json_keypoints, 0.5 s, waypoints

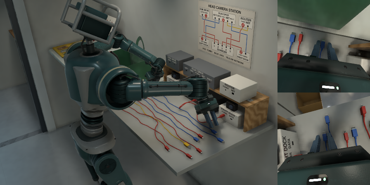R 507 -277 48, 0 -57 -82, -100 -1 1, 24. L 508 322 51, 1 57 -82, 100 -2 0, 24. Base. Camera -390 -1240 933, 40 79 -46, 86 -49 -9
{"right": {"points": [506.8, -208.4, 146.4, 529.0, -276.4, 47.6, 485.3, -277.0, 47.9]}, "left": {"points": [507.0, 252.7, 149.7, 530.1, 321.1, 51.4, 486.5, 322.2, 51.5]}, "base": [0.0, 0.0, 0.000]}

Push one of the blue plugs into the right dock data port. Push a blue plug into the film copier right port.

{"right": {"points": [507.9, -206.6, 116.7, 529.3, -275.8, 18.6, 485.5, -275.6, 18.7]}, "left": {"points": [509.0, 251.5, 116.7, 531.0, 320.3, 18.5, 487.4, 320.6, 18.6]}, "base": [0.2, 0.0, 0.000]}
